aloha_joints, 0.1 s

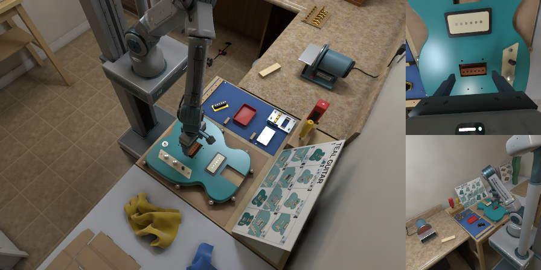R joints -8 41 -43 118 45 39 -65, 457 -193 86, 0 0 -100, -1 -100 0, 86. Torso joints 607. Base. Camera 747 -555 988, -28 41 -87, 82 58 1
[-0.141, 0.708, -0.747, 2.061, 0.788, 0.680, -1.130, 0.78, 0.607, 0.000, 0.000, 0.000]

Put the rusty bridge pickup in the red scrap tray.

[-0.123, 0.734, -0.725, 2.057, 0.817, 0.662, -1.152, 0.78, 0.607, 0.000, 0.000, 0.000]
